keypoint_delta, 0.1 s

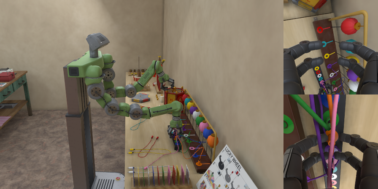R 253 974 1706, 0 100 0, -100 0 -5, 20, tips 19 -12 138, 18 24 140, -18 13 131, -18 -11 130. L 244 721 2116, 50 86 12, 86 -48 -17, 28, tips 18 22 131, 18 -22 131, -18 -22 131, -18 22 131. Base. Camera 1019, 0 34 94, 100 0 0

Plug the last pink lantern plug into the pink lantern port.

R500506500504500500495500500t500499501i500500500m500480487r500520487 L500500500504498499496502501t500500500i500500500m500500500r500500500 B500500500
